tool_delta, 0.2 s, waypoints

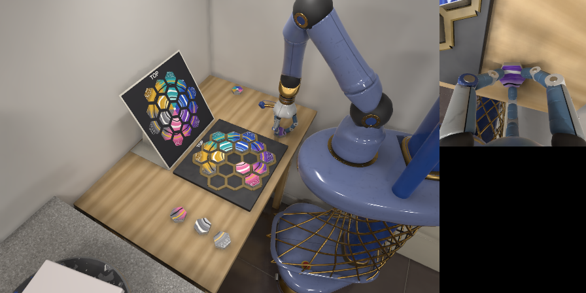R 245 866 888, 0 100 -1, 64 1 76, 35, tips 0 -25 146, 22 12 146, -23 13 146. Base. Camera 892, -1 74 67, 100 1 0

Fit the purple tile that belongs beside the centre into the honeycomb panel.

R499499500500500500484t500510497i488494496m512493496 B500500500
